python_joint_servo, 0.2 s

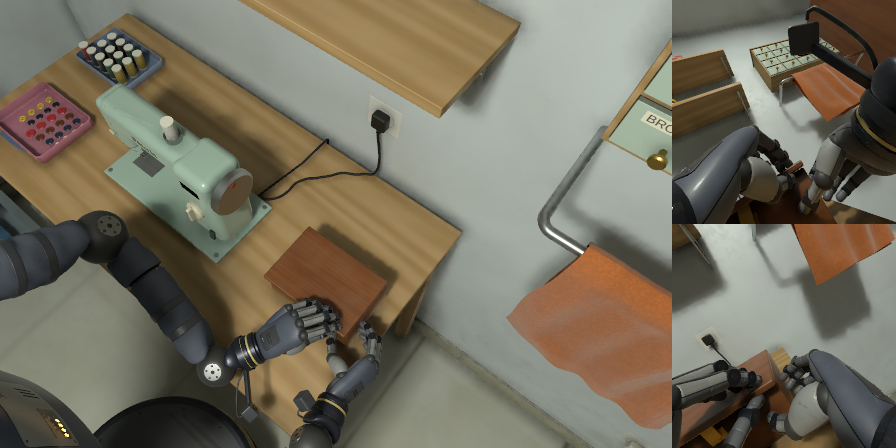R joints -13 9 3 110 -138 20 -143, 531 -203 811, 63 70 -34, 77 -61 16, 42, tips 15 16 124, 21 77 125, 4 70 125, -13 68 122, -27 70 110. L joints 59 2 -114 87 -54 -77 118, 508 -180 854, 80 -44 -41, -35 20 -91, 7, tips 15 -35 124, 20 -56 125, 5 -57 125, -13 -55 122, -28 -54 109. Torso joints 651. Camera 287 -367 1790, 37 30 -88, 63 -78 0
right.servo_j([-0.225, 0.158, 0.054, 1.912, -2.403, 0.353, -2.497])
right.gripper.move(0.042)
right.move_thumb(0.015, 0.016, 0.124)
right.move_index(0.021, 0.077, 0.125)
right.move_middle(0.004, 0.070, 0.125)
right.move_ring(-0.013, 0.068, 0.122)
right.move_little(-0.027, 0.070, 0.110)
left.servo_j([1.024, 0.038, -1.998, 1.514, -0.937, -1.344, 2.060])
left.gripper.move(0.007)
left.move_thumb(0.015, -0.035, 0.124)
left.move_index(0.020, -0.056, 0.125)
left.move_middle(0.005, -0.057, 0.125)
left.move_ring(-0.013, -0.055, 0.122)
left.move_little(-0.028, -0.054, 0.109)
torso.move(0.651)

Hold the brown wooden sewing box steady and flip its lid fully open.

right.servo_j([-0.224, 0.158, 0.052, 1.912, -2.404, 0.353, -2.498])
right.gripper.move(0.026)
right.move_thumb(0.015, 0.024, 0.123)
right.move_index(0.021, 0.072, 0.125)
right.move_middle(0.004, 0.068, 0.125)
right.move_ring(-0.013, 0.067, 0.122)
right.move_little(-0.027, 0.070, 0.109)
left.servo_j([1.031, 0.044, -1.987, 1.539, -0.922, -1.343, 2.044])
left.gripper.move(0.000)
left.move_thumb(0.019, -0.068, 0.108)
left.move_index(0.020, -0.039, 0.117)
left.move_middle(0.005, -0.047, 0.120)
left.move_ring(-0.012, -0.049, 0.120)
